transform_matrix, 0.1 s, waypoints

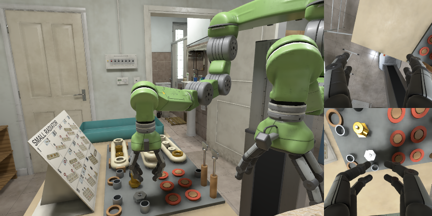R 578 -78 122, 0 0 -100, -88 48 0, 29, tips 18 -23 146, 18 22 147, -18 22 147, -18 -22 147. L 460 253 210, 0 0 -100, 0 -100 0, 126, tips 18 74 147, 18 -74 147, -18 -74 147, -18 74 147. Base. Camera 849 405 458, -55 -81 -21, -82 57 -2
right matrix: -0.484 -0.875 -0.003 0.578 -0.875 0.484 -0.004 -0.078 0.005 0.001 -1.000 0.122; gripper: 0.029; thumb: 0.018 -0.023 0.146; index: 0.018 0.022 0.147; middle: -0.018 0.022 0.147; ring: -0.018 -0.022 0.147
left matrix: 1.000 -0.001 -0.001 0.460 -0.001 -1.000 0.001 0.253 -0.001 -0.001 -1.000 0.210; gripper: 0.126; thumb: 0.018 0.074 0.147; index: 0.018 -0.074 0.147; middle: -0.018 -0.074 0.147; ring: -0.018 0.074 0.147
base: 0.000 0.000 0.000

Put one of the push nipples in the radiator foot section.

right matrix: -0.283 -0.959 -0.001 0.594 -0.959 0.283 -0.005 -0.063 0.005 0.000 -1.000 0.101; index: 0.018 0.023 0.147; middle: -0.018 0.023 0.147; ring: -0.018 -0.023 0.147
left matrix: 1.000 -0.001 0.000 0.461 -0.001 -1.000 0.001 0.253 0.000 -0.001 -1.000 0.210
base: 0.000 0.001 0.000
